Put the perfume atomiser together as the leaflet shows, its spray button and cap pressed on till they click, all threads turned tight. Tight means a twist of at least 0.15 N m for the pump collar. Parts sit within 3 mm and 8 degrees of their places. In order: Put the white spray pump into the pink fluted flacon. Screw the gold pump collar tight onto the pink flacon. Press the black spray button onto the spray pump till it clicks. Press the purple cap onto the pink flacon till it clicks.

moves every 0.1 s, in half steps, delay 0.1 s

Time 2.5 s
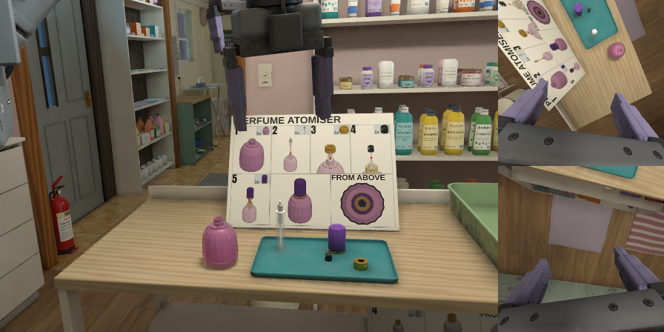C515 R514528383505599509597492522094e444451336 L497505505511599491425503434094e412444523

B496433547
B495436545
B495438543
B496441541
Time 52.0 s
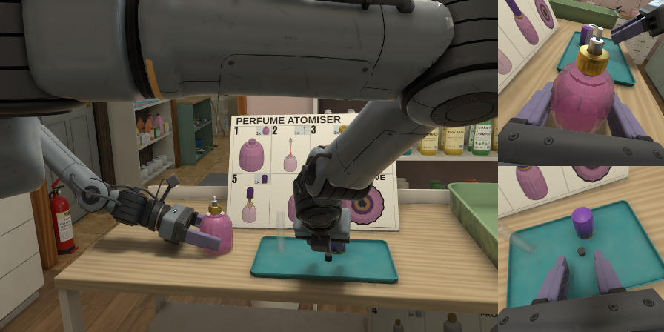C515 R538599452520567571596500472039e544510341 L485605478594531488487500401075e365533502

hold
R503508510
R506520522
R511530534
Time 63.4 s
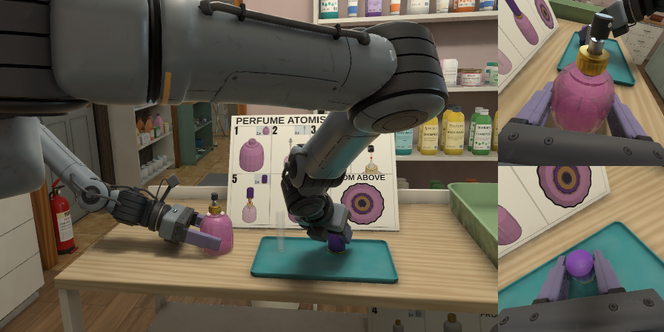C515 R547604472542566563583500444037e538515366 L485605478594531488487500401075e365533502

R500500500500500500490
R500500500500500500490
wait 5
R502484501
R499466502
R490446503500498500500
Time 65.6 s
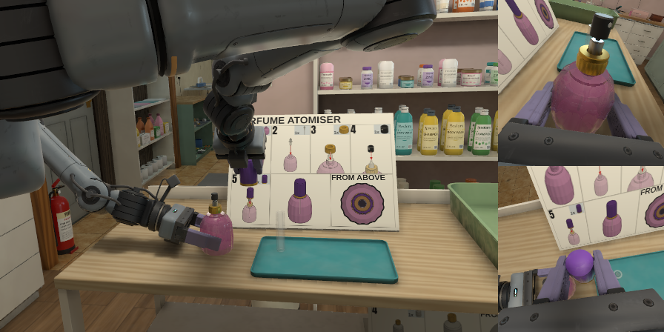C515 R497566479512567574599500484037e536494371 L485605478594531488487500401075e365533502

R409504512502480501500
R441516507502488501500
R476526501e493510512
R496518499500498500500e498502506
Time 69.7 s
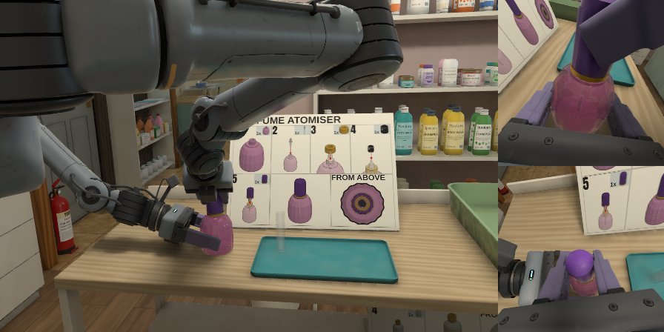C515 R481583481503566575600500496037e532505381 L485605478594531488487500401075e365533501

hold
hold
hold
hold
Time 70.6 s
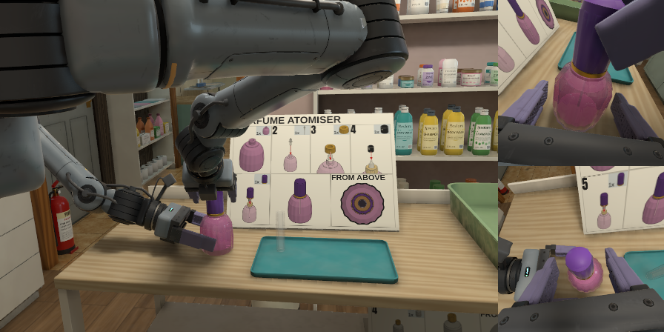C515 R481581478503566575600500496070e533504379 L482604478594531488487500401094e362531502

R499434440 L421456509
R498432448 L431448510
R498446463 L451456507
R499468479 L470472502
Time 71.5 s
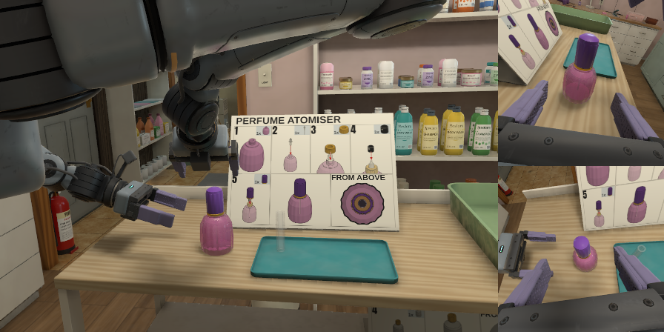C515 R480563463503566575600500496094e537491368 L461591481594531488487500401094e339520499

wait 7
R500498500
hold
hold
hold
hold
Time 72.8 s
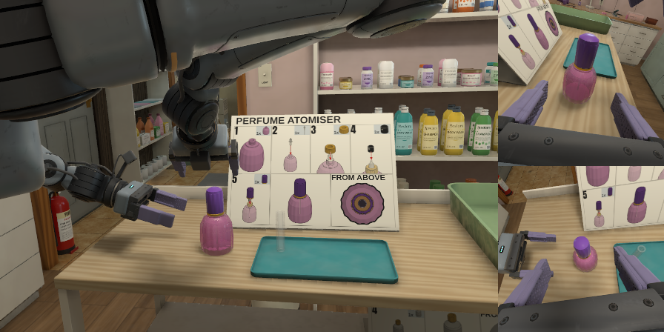C515 R480563463503566575600500496094e537491368 L461591481594531488487500401094e339520499

done
